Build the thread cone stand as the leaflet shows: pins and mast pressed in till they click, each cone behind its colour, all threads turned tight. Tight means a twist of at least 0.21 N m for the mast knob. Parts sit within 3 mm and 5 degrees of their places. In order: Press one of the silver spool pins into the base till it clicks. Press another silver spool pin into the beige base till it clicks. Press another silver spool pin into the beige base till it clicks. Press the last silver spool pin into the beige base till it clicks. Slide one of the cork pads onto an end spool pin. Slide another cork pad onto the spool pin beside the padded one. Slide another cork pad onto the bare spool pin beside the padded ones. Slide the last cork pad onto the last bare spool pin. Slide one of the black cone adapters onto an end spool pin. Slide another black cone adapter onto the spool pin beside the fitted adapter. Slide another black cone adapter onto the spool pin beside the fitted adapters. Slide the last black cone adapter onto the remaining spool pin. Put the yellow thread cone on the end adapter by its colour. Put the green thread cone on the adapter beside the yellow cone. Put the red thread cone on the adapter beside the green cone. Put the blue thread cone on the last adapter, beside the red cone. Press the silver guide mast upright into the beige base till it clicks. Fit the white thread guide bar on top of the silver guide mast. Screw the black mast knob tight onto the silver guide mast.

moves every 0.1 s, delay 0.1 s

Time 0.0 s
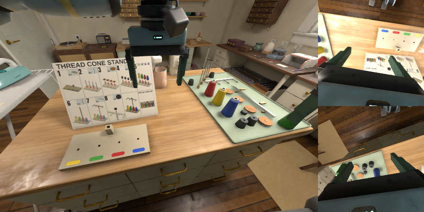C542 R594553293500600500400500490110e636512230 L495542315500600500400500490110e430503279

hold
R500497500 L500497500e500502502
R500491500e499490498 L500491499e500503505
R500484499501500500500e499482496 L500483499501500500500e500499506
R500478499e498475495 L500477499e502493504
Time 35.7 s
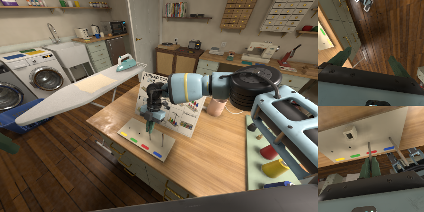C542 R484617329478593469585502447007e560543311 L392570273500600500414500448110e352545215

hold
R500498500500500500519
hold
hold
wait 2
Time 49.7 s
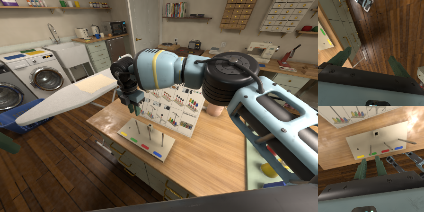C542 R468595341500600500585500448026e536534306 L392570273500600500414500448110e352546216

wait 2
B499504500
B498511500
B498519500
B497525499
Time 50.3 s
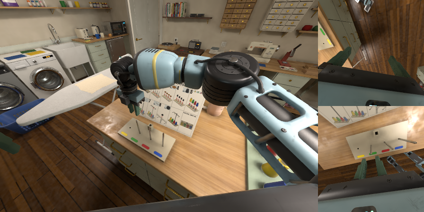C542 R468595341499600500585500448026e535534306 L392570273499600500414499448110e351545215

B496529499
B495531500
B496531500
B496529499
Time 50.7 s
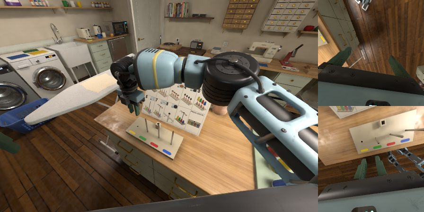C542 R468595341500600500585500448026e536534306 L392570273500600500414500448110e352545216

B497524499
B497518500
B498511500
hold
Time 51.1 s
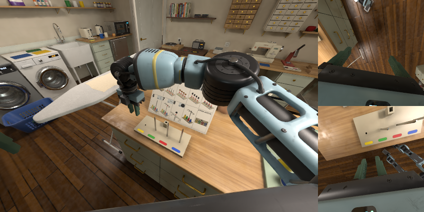C542 R468595341500600500585500447026e537534306 L392570273500600500414500448110e352546216

hold
hold
hold
hold
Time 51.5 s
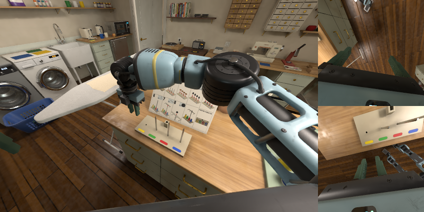C542 R468595341500600500585500447026e536534306 L392570273500600500414500448110e351546216

R508495500500500500503
R519492500
R534494501
R546498501
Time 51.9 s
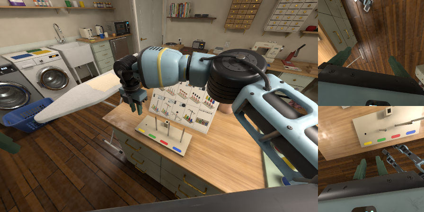C542 R472593341500600500585500447029e541532307 L392570273500600500414500448110e352546216

R553500501
R554502500
R554502500
R554502500
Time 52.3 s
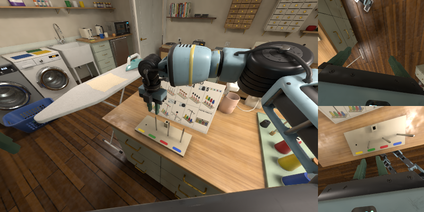C542 R494593341499600500585501447029e563529309 L392570273500600500414500448110e351546216

R555502500
R555502500
R555502500e545499485
R554502500e542499483
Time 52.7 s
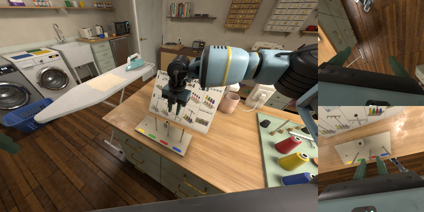C542 R518594341499600500585501447029e585530305 L392570273500600500414500448110e352546216

R554502500
R554503500
R554502500
R554502500
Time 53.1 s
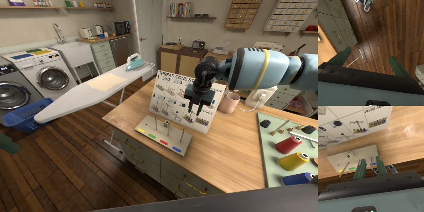C542 R542595340499600500585501447029e604531296 L392570273500600500414500448110e352546216

R554502500
R554502501e529506475
R554502501e525503475
R554502500
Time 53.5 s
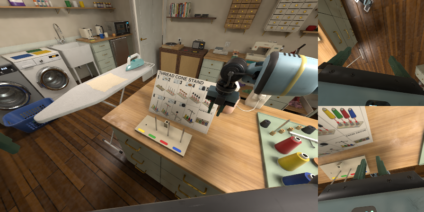C542 R566596340499600500585501448029e619534285 L392570273500600500414500448110e352546216

R554502500
R555504500499500499500
R554502500
R554502501
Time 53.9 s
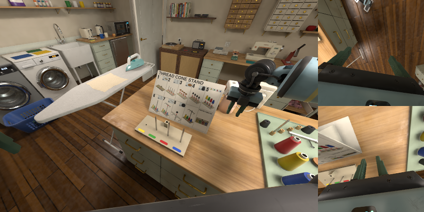C542 R591598341500600500585500448029e629538274 L392570273500600500414500448110e351546216

R554502501
R554502500
R554502500e507503488
R554502500500500500500e505501491
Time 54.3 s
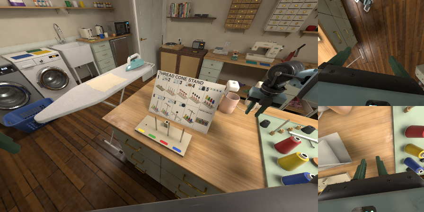C542 R615599341500600500585500448029e634541266 L392570273500600500414500448110e351546216

R554502501
R554502501
R553502501
R553503500
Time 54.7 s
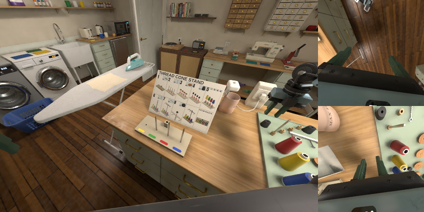C542 R639599340500600500585500448029e635542263 L392570273500600500414500448110e352545216

R551504501
R547505501500500500500
R534508501
R521510501
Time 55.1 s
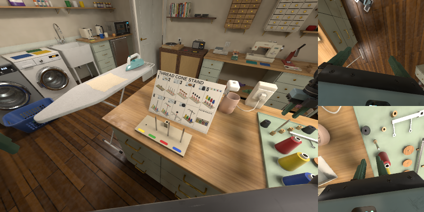C542 R662601340500600500585500448029e633543269 L392570273500600500414500448110e352546216

R509506502
R502502501
hold
hold
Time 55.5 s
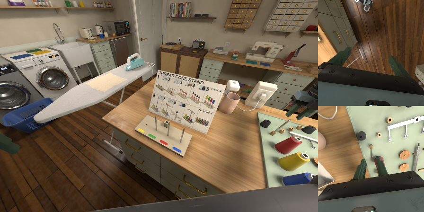C542 R668603340500600501585500448029e631545272 L392570273500600500414500448110e352545216

hold
R502510501499499500500
R503522501
R501530500
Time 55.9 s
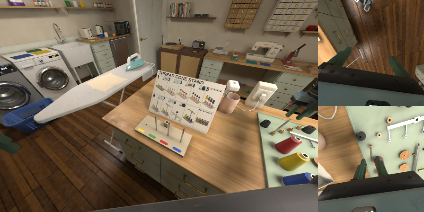C542 R668605340500600500586500448029e630546274 L392570273500600500414500448110e352545216

R500533500
R500532500500500501500
R500527500500500501471
R499516500
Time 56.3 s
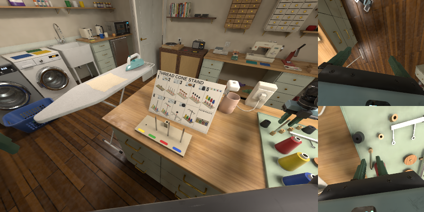C542 R668619340500600499586500448029e628552276 L392570273500600500414500448110e351545216

R500506500
hold
hold
hold
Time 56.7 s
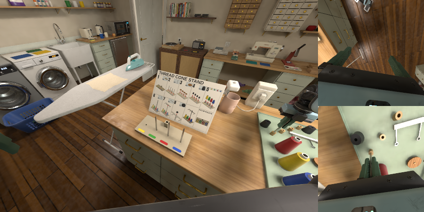C542 R668623340499600499586500448007e628554277 L392570273500600500414500448110e352545216

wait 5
R501501500
hold
hold
R501486500
R500470500500500499500
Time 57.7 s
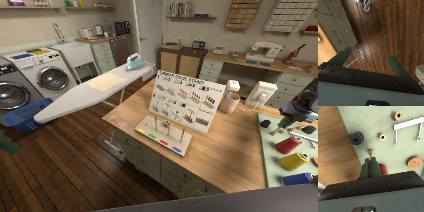C542 R669623340499600500586500448007e628554277 L392570273500600500414500448110e352545216

R495458501e506476490
R487455502
R474458502
R462467503
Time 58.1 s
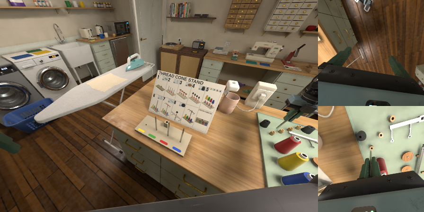C542 R666607341500600500586500448007e630546273 L392570273500600500414500448110e351546216

R454476504500500499500
R450485504
R447492504
R446496504
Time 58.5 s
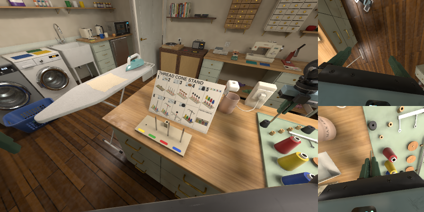C542 R647597343501600500586499448007e634541267 L392570273500600500414500448110e352546216

R446498505e496493506
R446499505
R445499504
R446499504500500500500
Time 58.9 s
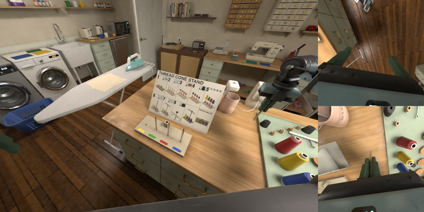C542 R623595344500600499586499448007e632539269 L392570273500600500414500448110e352546216

R446500504
R446499504
R446499504e484491519
R446499504e481490521
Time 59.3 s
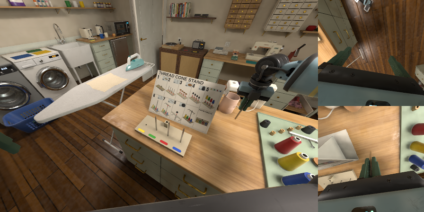C542 R598595346501600499586499448007e627537276 L392570273500600500414500448110e351546216

R447499505e479490521
R446499504
R447499504501500500500
R446499504
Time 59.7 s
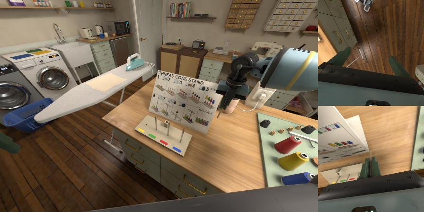C542 R574594348500600499586499448007e617533286 L392570273500600500414500448110e352546216

R446498505
R446499505
R447500504
R447499504e462495519
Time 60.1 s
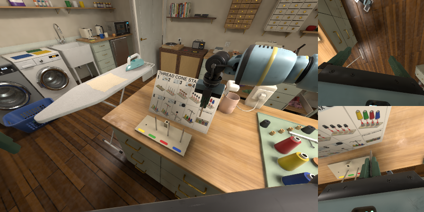C542 R550594351501600499586499448007e604531297 L392570273500600500414500448110e352546216

R446499504e458494518
R446498504
R446499504
R446498505
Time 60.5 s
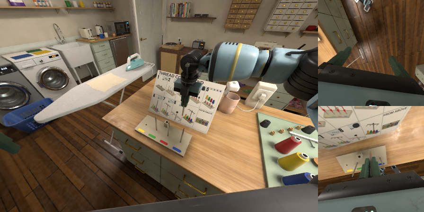C542 R527593352501600499586499448007e585529305 L392570273500600500414500448110e352545216

R447499504
R447501504
R447506504
R448511504
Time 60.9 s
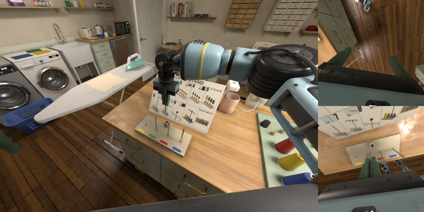C542 R503593354500600499586499448007e564531309 L392570273500600500414500448110e351545216

R453522503
R459532503
R471540502
R483543502
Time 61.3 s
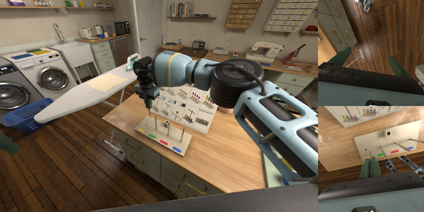C542 R482602356501600499586499448007e541540308 L392570273500600500414500448110e352545216

R493536502
R498525500
R500512500
hold
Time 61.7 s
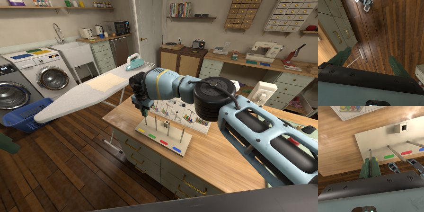C542 R477617356501600499586499448007e534550307 L392570273500600500414500448110e352545216

R501500500
hold
hold
hold
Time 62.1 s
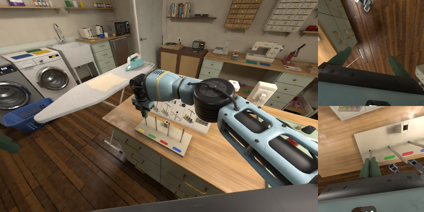C542 R477618356500600500586499448007e534550307 L392570273500600500414500448110e352546216

hold
R500500501500500501500
R500501501500500502500
R500501501500500502500
R500501500500500502500
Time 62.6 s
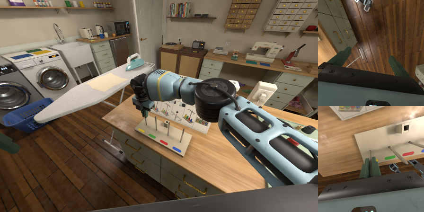C542 R477618357499600500586501448007e535550307 L392570273500600500414500448110e352546216

R500504500
R500507500
R500509500
R500511500
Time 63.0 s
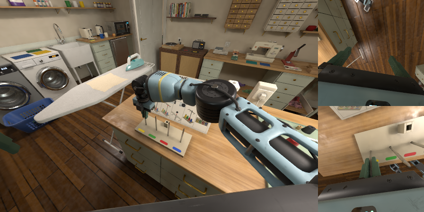C542 R477620357497600500586502448007e536551307 L392570273500600500414500448110e352546216

R500512500
R500513500
R500512500
R500509500
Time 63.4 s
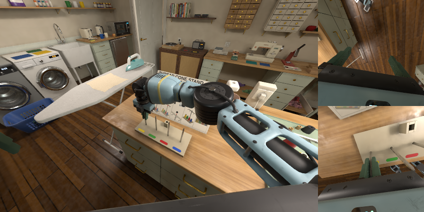C542 R477623357497600500586502448007e535553308 L392570273500600500414500448110e351546216

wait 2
R500503500
R500499500
R500498500
hold
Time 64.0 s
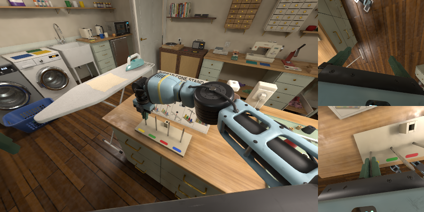C542 R477622357497600500586502448007e535553307 L392570273500600499414500448110e352546216

hold
hold
R500498500500500500519
hold
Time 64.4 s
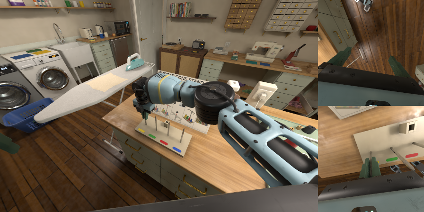C542 R477622357497600500586502448007e535553307 L392570273500600500414500448110e352545216

hold
hold
R500500500
R500495500
R501487500500500500540
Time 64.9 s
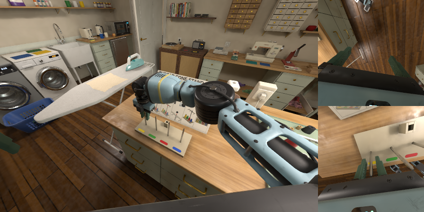C542 R477622357497600500586502448026e535553307 L392570273500600500414500448110e352546216

R503473500500501500540
R505461500500501499540
R514456499500502499536
R525457497500505498500e528467503
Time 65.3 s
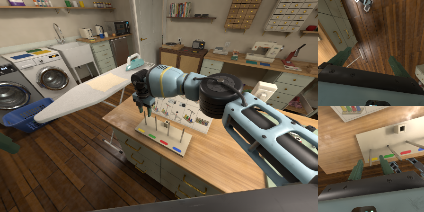C542 R478611357498600500585502448055e538546308 L392570273500600500414500448110e352546216

R539466496501507497500e539468503
R547478494501509496500
R553490493500510496500
R555498492500510496500
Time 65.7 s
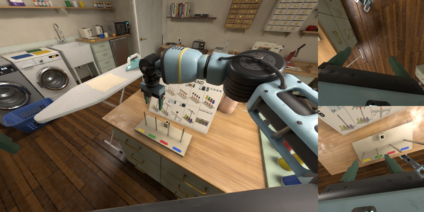C542 R493596355501600502579500439076e554533309 L392570273500600500414500448110e352546216

R556503491500510496500
R555504490500510496500
R555505489501511495500
R554504489501511495500
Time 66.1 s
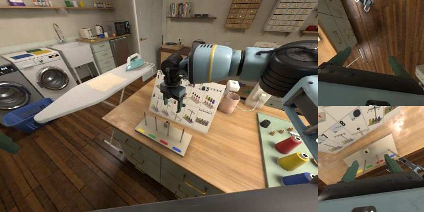C542 R517596350507600501569496428076e576529307 L392570273500600500414500448110e352546216

R554505487500510496500e540494485
R554505486500510496500
R553504485501511495500
R552504483501511495500
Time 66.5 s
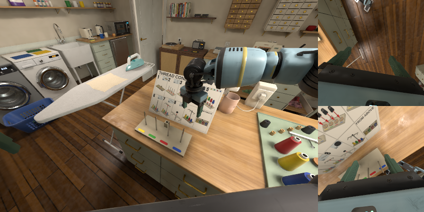C542 R541598345513599501556493417076e594526300 L392570273500600500414500448110e352546216

R551504482501511496500
R551504480500511496500
R551504478500511495500e533502474
R549504476501511495500e534507471
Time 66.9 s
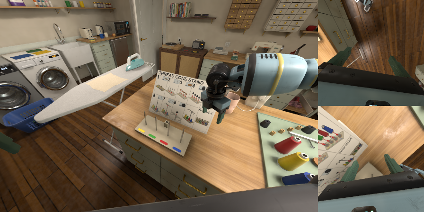C542 R564600337519598499541491409076e611527290 L392570273500600500414500448110e352546216

R547504474501511495500e536515468
R548504472500511495500
R547505470500511495500
R545503469501511495500
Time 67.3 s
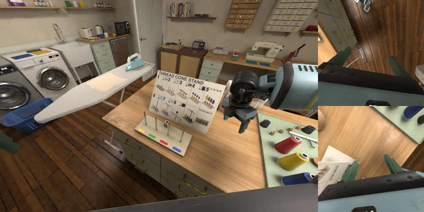C542 R586602325526597496524490403076e626533276 L392570273500600500414500448110e352546216

R543503467501511495500
R542504465501511496500
R541504464501511496500
R540504462500511495500
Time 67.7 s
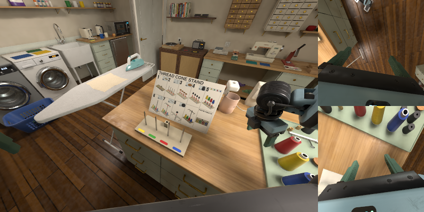C542 R605604310531595493507491401076e638542257 L392570273500600500414500448110e352546216

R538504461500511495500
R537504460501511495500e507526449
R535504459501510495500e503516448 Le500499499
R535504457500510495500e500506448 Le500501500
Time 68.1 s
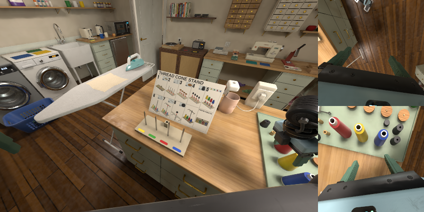C542 R622607293535593489489492401076e643556234 L392570273500600500414500448110e351546216

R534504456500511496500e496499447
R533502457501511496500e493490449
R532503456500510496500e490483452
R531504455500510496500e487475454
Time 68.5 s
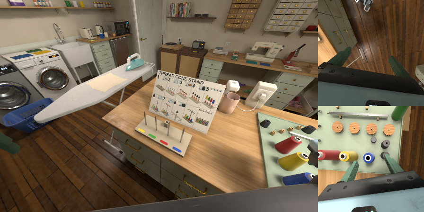C542 R637608273539591483473494404076e642555210 L392570273500600500414500448110e352546216

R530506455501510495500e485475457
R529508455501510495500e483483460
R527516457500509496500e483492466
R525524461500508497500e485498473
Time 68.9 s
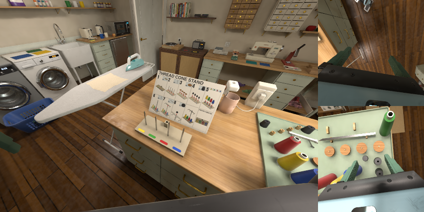C542 R651611254542588478458497409076e635546191 L392570273500600500414500448110e352546216

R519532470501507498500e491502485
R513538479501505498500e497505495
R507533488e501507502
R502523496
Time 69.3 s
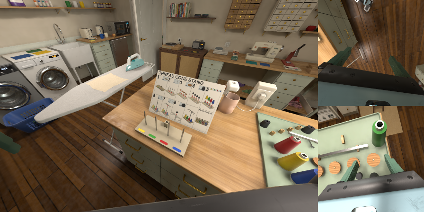C542 R660625239543587474448500414076e631546184 L392570273500600500414500448110e352546216

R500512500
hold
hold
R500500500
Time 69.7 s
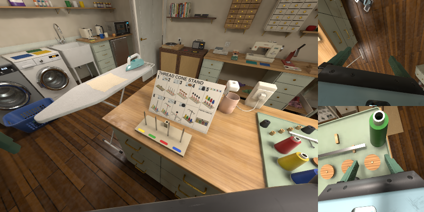C542 R660631238543587474448500414076e632548185 L392570273500600500414500448110e352546216

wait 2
R500509500
R500518501
R500522501
R500521501500501500460e504510507
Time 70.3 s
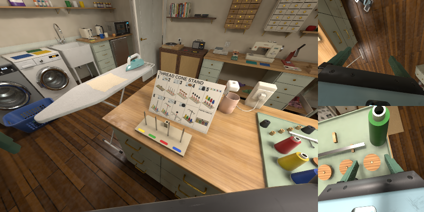C542 R660635239543586474448500414076e633549187 L392570273500600500414500448110e352546216

R500514500500501500460e502507504
R499506500500500500460
R500501500500500500460
R500501500500500501490
